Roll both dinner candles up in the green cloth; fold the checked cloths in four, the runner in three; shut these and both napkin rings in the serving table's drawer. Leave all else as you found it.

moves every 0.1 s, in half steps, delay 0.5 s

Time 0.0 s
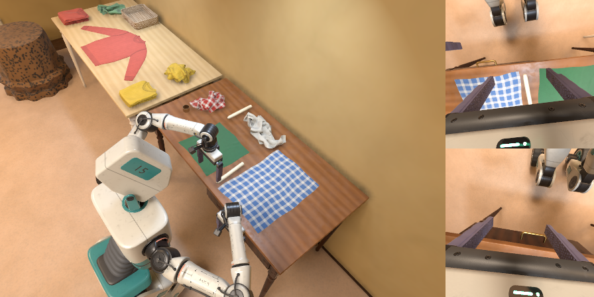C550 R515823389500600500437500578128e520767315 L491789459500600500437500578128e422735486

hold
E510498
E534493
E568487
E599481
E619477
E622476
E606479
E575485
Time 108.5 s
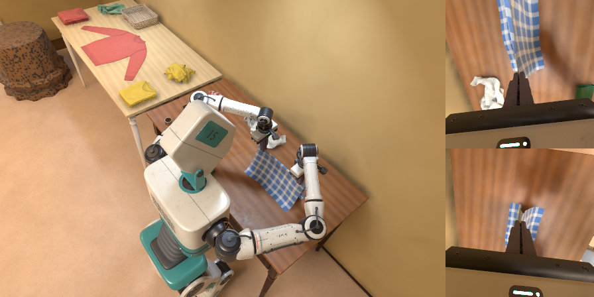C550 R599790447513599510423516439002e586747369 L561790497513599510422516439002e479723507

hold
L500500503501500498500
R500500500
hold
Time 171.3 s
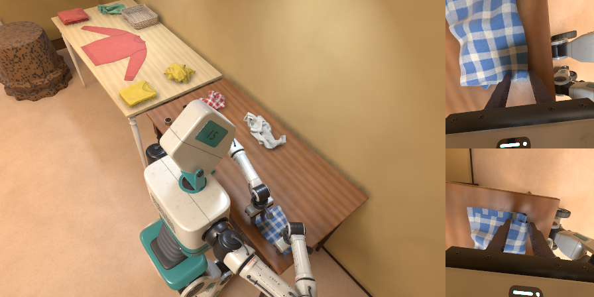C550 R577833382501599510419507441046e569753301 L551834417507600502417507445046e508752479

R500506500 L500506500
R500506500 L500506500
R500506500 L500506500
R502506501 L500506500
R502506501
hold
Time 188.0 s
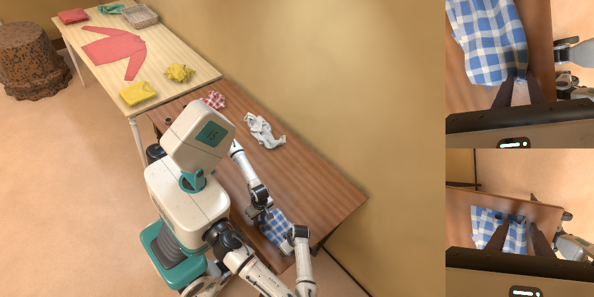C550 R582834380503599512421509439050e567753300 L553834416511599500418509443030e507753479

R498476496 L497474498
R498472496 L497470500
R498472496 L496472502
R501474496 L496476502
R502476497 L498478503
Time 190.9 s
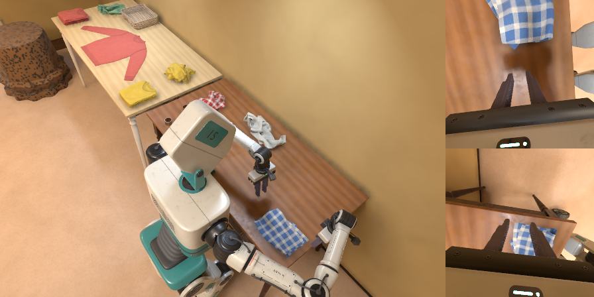C550 R613815381492599510419499441050e575754310 L557818445509599489416501446030e497748501

B500500452
B500500466
L501500503 B500500483
R501500503
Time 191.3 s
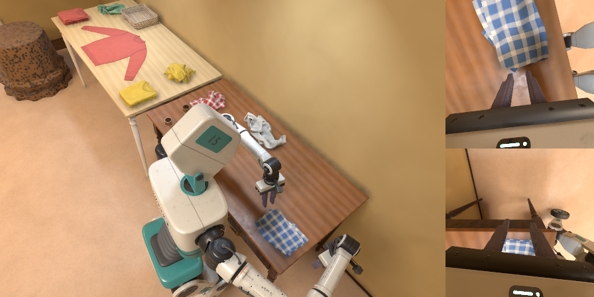C550 R609815353494599512410499457050e557754291 L565818427507599487408501462030e517748493

R501500503500500500500 L499500504
L499500502
R500500500
hold
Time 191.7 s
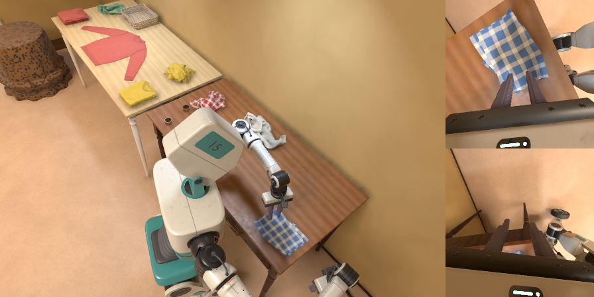C550 R603815336495599513405500468050e546754282 L569818413505599487404501474030e527748487

hold
R503500503500498500500 L506502495497484501500
R506498506 L509502492497468503500
R508498507500498500500 L511502491496462505500
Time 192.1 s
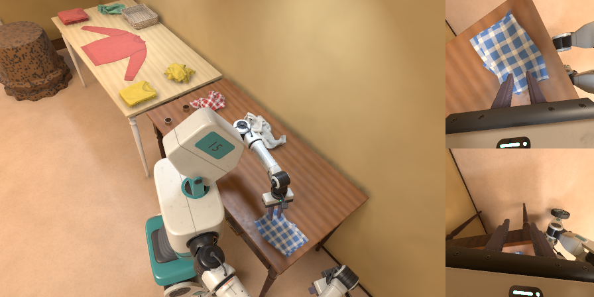C550 R603815335495599513405500469050e546754281 L569818413505599487403501474030e527748487

R507498504500496500500 L512502489496462505500
R507500504 L512502489494462505500
R508500507500496500497 L511502491494462505500
R508500507 L511502491494462505500
R506498506502498501500 L511502491496462505500
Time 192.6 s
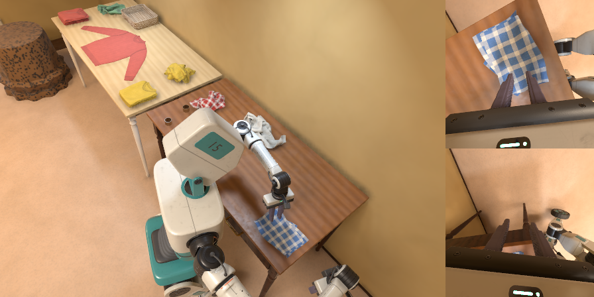C550 R603815336495599513405500468050e547754282 L570818412505599486408499460030e528748486

R506498506502496501500 L511504491496464505500
R508498507 L511504491496464505500
R508500507500498500500 L511502491494462506500
R507500504500496500500 L511502491494462506500
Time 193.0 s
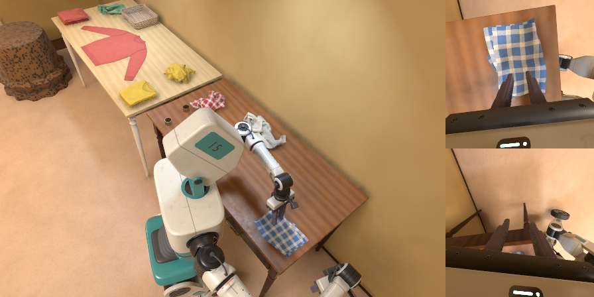C550 R605815337495599513406499466050e548754284 L572819410506599484422495438030e528749484

R507498504 L512504489496464507500
R506498506500496500497 L512504489496464505500
R508500507 L509502490494462505500
R508500507500498500500 L511502493494462506500
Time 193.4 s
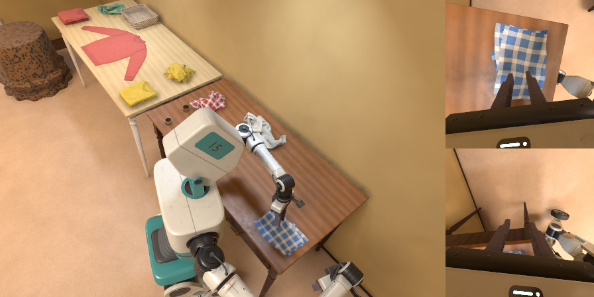C550 R606815338494599513407499463047e550754285 L575819408506598483442489419030e529750482

R506498506500496500500 L511502491496464507500
R506498506 L512502489496464507500
R508498507500498500500 L512502489496462507500
R508500507500496500500 L511502491494462506500
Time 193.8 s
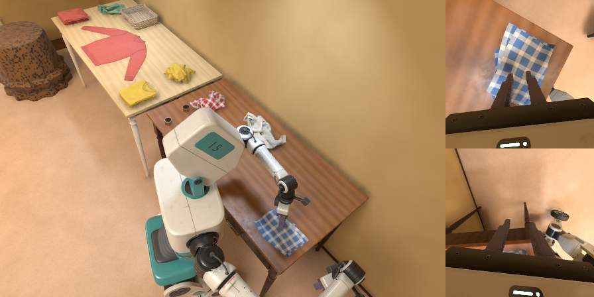C550 R608815339494599513408499461047e551755287 L577820406507598481468484407030e530751480

R506500506 L511502491494464506500
R506500506502496501497 L511502491495464509500
R506498506 L512504489495464509500
R507498504500498500500 L512504489494464506500
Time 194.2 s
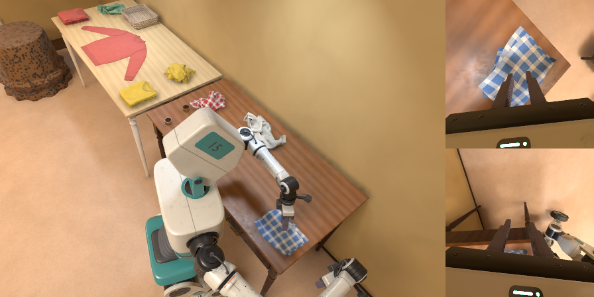C550 R610814341493599513409499459044e553755289 L580820404507598479496479402030e530751479

R509498505500496500500 L511502491494462506500
R508500507 L511502493495462509500
R506500506500498500500 L511502491495464509500
R506500506500496500500 L510502488493464508500
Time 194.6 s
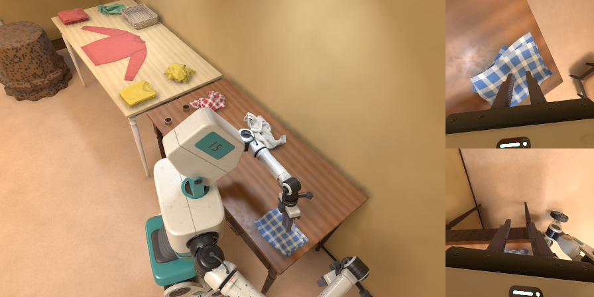C550 R611814342493599513410499457044e555755291 L582821402508597477525476406030e531752477

R506498506 L511502491493464508500
R508498507500498500497 L511502491495464509500
R508498507500496500500 L512502489495464509500
R506500506500496500496 L512502489495464509500
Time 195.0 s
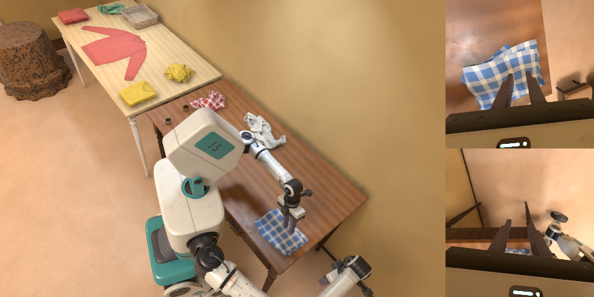C550 R613814344492599514411499455041e556755293 L585821400508597475552475418030e532753475

R507500504500498500500 L511504491493464508500
R508498507500498500500 L511504491493464508500
R508498507502496501500 L511502491494464511500
R508500507 L511502491494464511500
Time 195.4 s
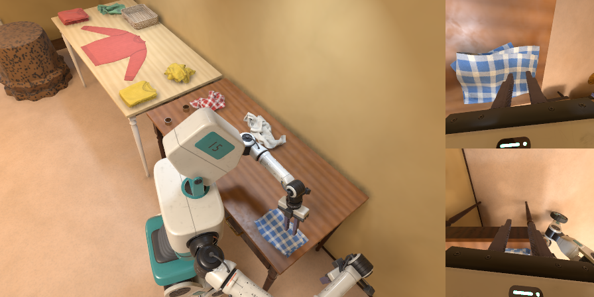C550 R614814345492599513412499453041e558755295 L587822398509596474574476437030e532754472

R506500506500496500500 L509502490494464511500
R506498506 L509502490493464510500
R507498504500496500500 L511502491493464510500
R507500504500496500497 L511504491494464511500
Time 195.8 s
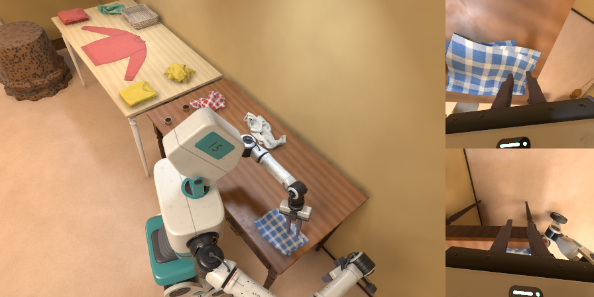C550 R616813346491599513413499451037e559755297 L590823396510595472590479461030e533755470

R508500507 L512502489494464511500
R508500507500498500500 L511502491494464511500
R506498506500496500500 L511502491494464511500
R507498504 L509504490495466509500
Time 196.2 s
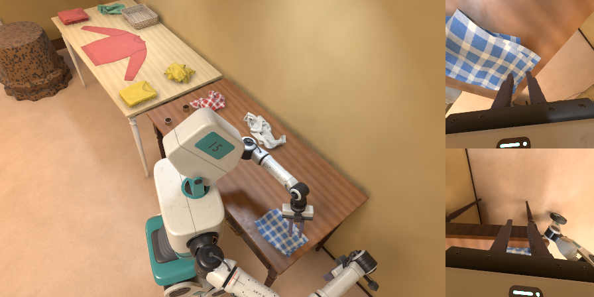C550 R618813348490599513415499448037e560755300 L592823394510595470598486488030e533756468

R505500504 L506502494496480505500
L503500499497494501500
R500500500502500501500
L500500500500500500500
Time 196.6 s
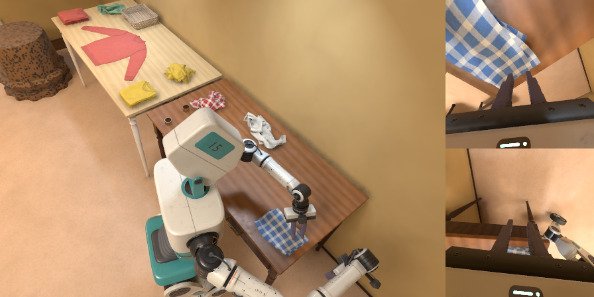C550 R619813349490599513416499446034e562754302 L594824392510594468599495516030e533756465

R500500500500500500500
R500500500 L500502500
L501512498
L503522497
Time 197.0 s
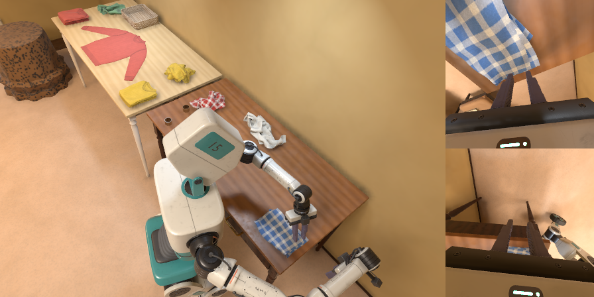C550 R620813350490599513416499445034e563754303 L596824390511594467595500531030e534757463

L504526495
L504526495
L502526492
L502524494
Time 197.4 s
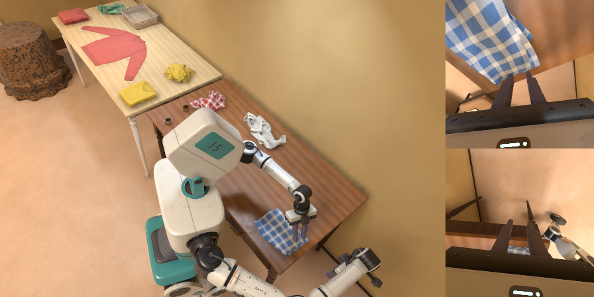C550 R620813350489598514417499445034e563754303 L596824390511594467595500532030e534757463

L501514496
hold
hold
L500502500
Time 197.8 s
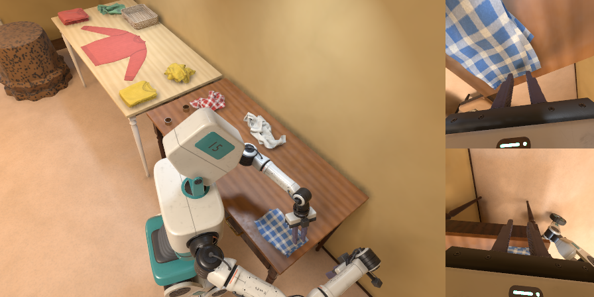C550 R620813350489598514417499445034e563754303 L596829389511594467595500531030e534759461

hold
L501504498
L501506498
L501506498
L501506498
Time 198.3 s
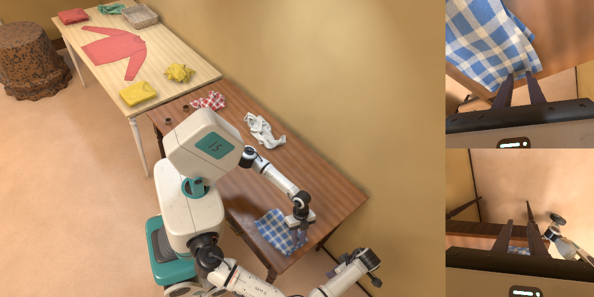C550 R620813350489598514417499445034e563754303 L597833388511594467595500531030e533761460

hold
hold
L500506500500500500490
L500506500500500500490
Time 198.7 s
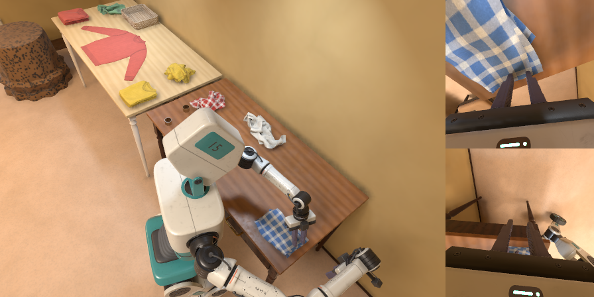C550 R620813350489598514417499445034e563754303 L597833388511594467595500531031e533762459

L500506500500500500490
L500506500500500500490
hold
hold
hold
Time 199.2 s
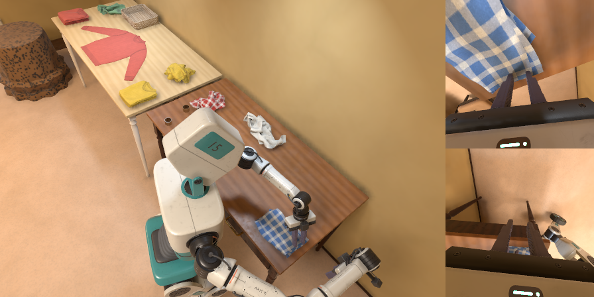C550 R620813350489598514417499445034e563754303 L597833388511594467595500531031e533762459

hold
L500506500500500500492
L500506500500500500492
L498506499499500502495
hold
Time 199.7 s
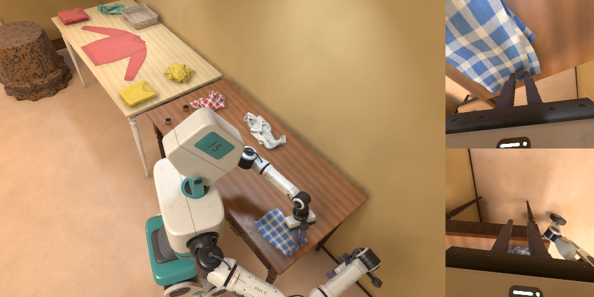C550 R620813350489598514417499445034e563754303 L597833388511594467595500531016e533762459

hold
hold
hold
hold
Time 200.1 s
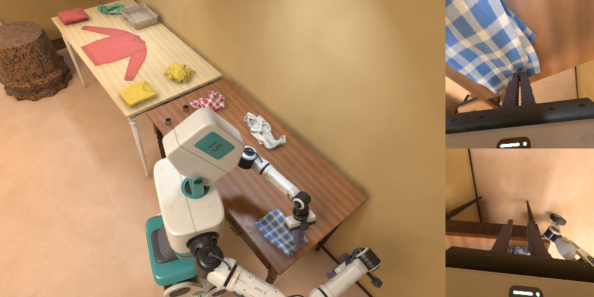C550 R620813350489598514417499445034e563754303 L597833388511594467595499531006e533762459

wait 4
L497492501
L494484505
L492478506
L492476506
L492476506
L490480505500502500500
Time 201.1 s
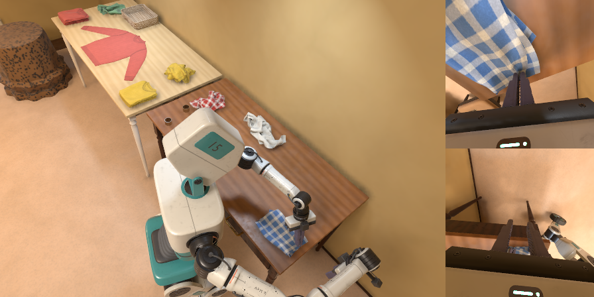C550 R620813350489598514417499445034e563754303 L597833388511594467595500531004e533762459

L487484507501508496500
L487486508502514492500
L485486508505518491500
L482486509506520489500
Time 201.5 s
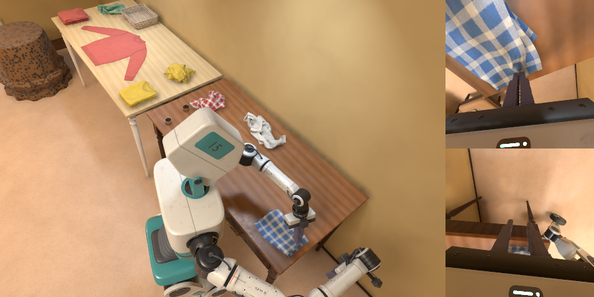C550 R620813350489598514417499445034e563754303 L595829389511594467595500531004e533759462

L479488508504520487500
L478488510504522487500
L475488511506524487500
L474490511506526487500
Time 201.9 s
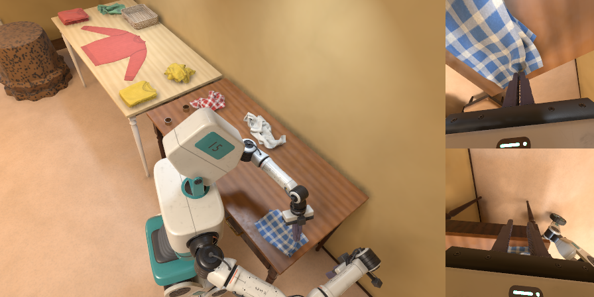C550 R620813350489598514417499445034e563754303 L592825391513594468597495523004e533757468

L471492512509528486500
L469492511509528486500
L469494513509528486500
L469496513509528486500
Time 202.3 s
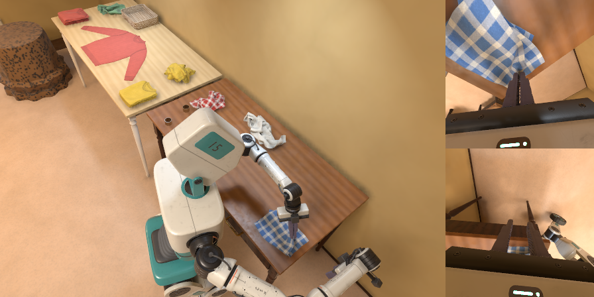C550 R620813350489598514417499445034e563754303 L587822393517594469599484506003e532754474

L481498507505518491500
L493500502
hold
L500500500
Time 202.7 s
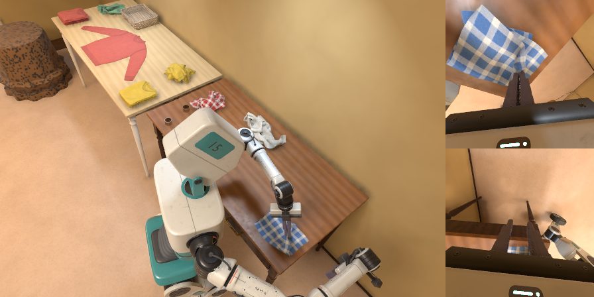C550 R620813350489598514417499445034e563754303 L582820395521593471596474487003e530752479

hold
hold
hold
R483508541503498503500 L499498502499504496500
R464514579505498504500 L497498503497506491500
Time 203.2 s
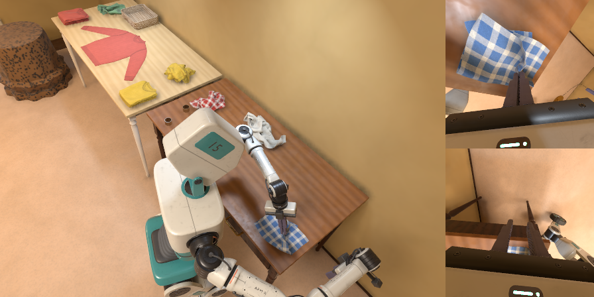C550 R620813350489598514417499445034e563754303 L578820396523593471592470476002e529751483

R458518592505498504500 L494498505495508488500
R462518587507498504500 L493496502495508488500
R466518580507496504500 L496496501497506489500
R468518574507496504497 L496498501499506491500
R470518568506498502500 L495498503499508491500
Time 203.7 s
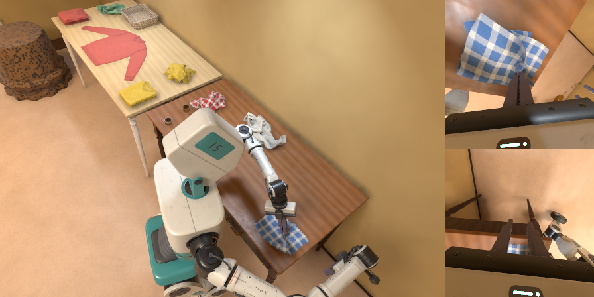C550 R618814355488598515417498444034e563755304 L578819396524592470591468474002e529751483

R473520559506498502496 L497498503497508491500
R475520551505498504500 L497498501497506491500
R480520542505498504500 L498498499498506493500
R483520533506498502500 L499500502498504493500
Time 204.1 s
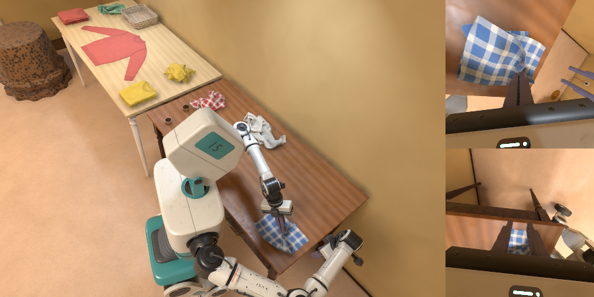C550 R610818374485597519418499442034e565758309 L577819397531589466587459471002e527752488

R487522521 L499500502498504493500
R491520516504500501500
R492522512
R494524506
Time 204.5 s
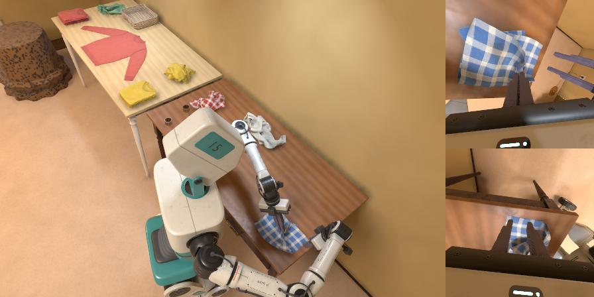C550 R604822386483596522419499441034e566762314 L576818397535586463582453467002e525753491

R496522505 L500500500
R497522503
R497522503
R497514501
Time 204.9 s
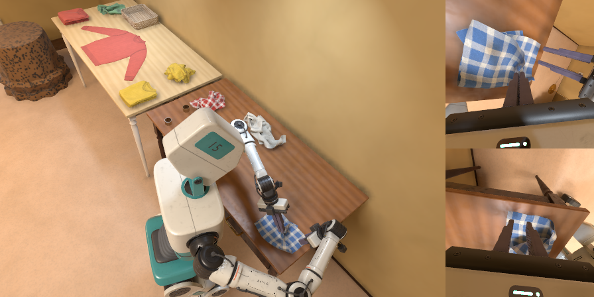C550 R601827391481595525420500441030e566765316 L576818398537585461579450466002e524753493

R500504500
hold
hold
R500502500
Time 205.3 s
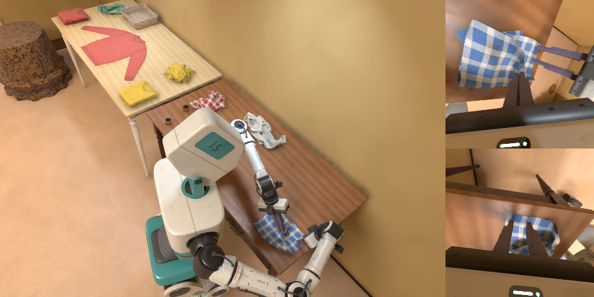C550 R600832392481595525420500441030e566767317 L576818398537585461579450466002e524753493

R499504502
R499506502
R499506502
R497506501
R497506501
R497508501
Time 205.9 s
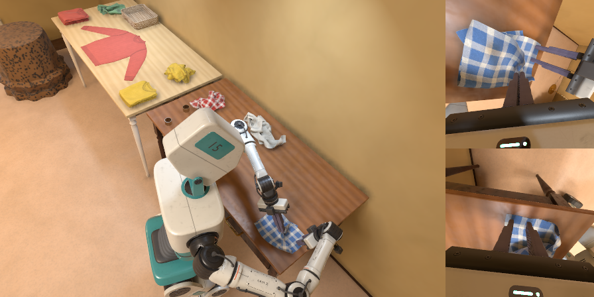C550 R600833392481595525420500441030e565768317 L576818398537585461580450466002e524753493

hold
R498508499500500500490
R498508499500500500490
R497508501499500502490
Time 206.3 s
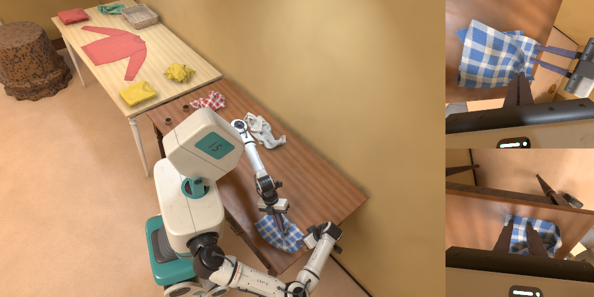C550 R600834392482595525420500441030e565768317 L576818398537585461579450466002e524753493

hold
R498508499500500500490
R500508500500500500495
hold
R500506500500500500497
hold
R498508499
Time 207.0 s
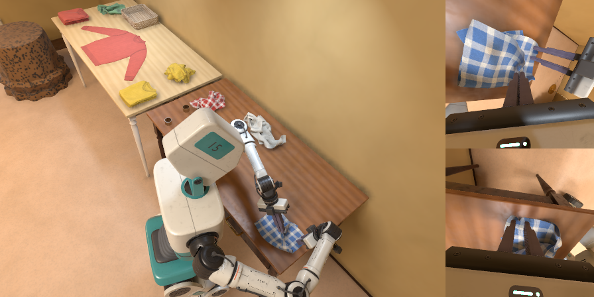C550 R600834393481595525420500441021e566768317 L576818398537585461579450466002e524753493

R498508499498500499493
R498508499498500499493
R500508500499500502495
hold
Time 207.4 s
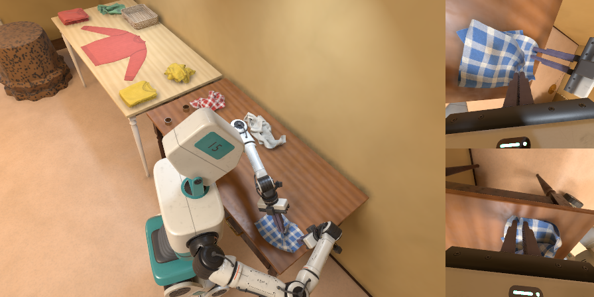C550 R600834393481595525420500441013e565768317 L576818398537585461579450466002e524753493

R500508500500500500500
hold
R499508497
hold
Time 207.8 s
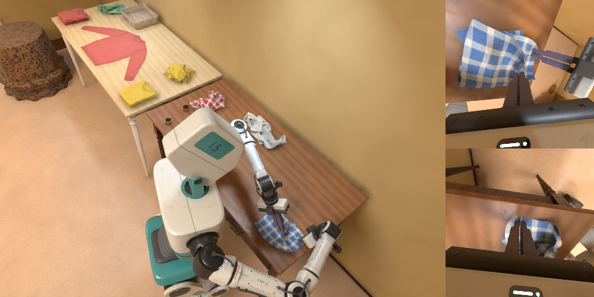C550 R600834393482595525419500441004e565768317 L576818398537585461579450466002e524753493

hold
hold
R498492499
R499484497
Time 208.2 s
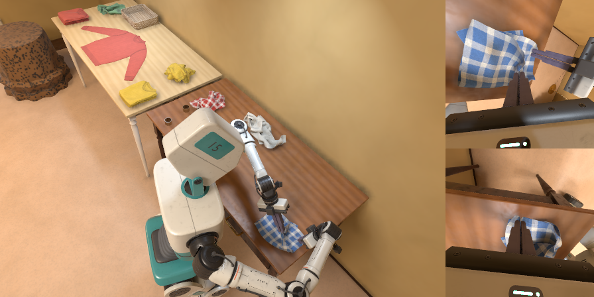C550 R600834393482595525419500441002e566768317 L576818398537585461579450466002e524753493

R499478497
R499474497
R498472499
R498476499
R498486499
R500494500
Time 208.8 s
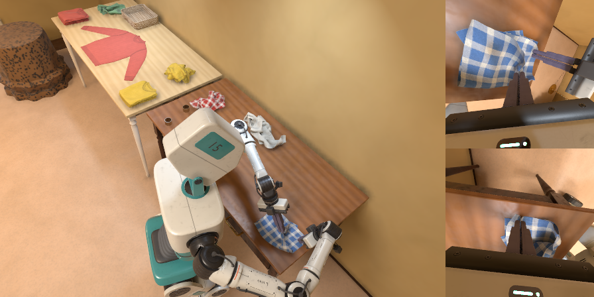C550 R600832392482595525419500441002e566767317 L576818398537585461580450466002e524753493

hold
hold
hold
hold
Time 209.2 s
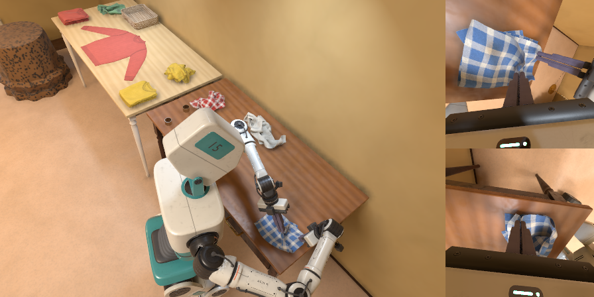C550 R599827392482595525419500441002e566765316 L576818398537585461579450466002e524753493

hold
hold
R502474501501500498500 L493482510508512494500
R501448503499502497500 L485462522516524488500
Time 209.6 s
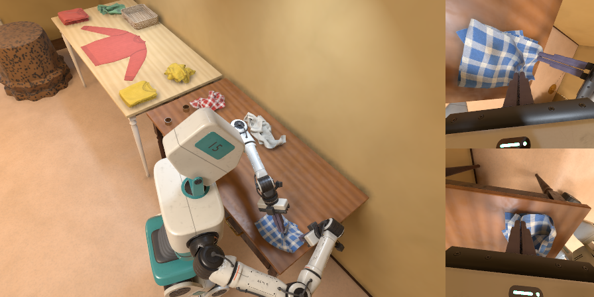C550 R599826392482595525419500441002e566765316 L576818398537585461580450466002e524753493

R502436501499504496500 L481452527521528488500
R501440503499504496500 L483456528521528488500
R504442501499504497500 L486456525520530490500
R504442501499504497500 L488456525520530490500
R504444501499504496500 L488458525520528490500
R504446501501504496500 L490458526519528491500
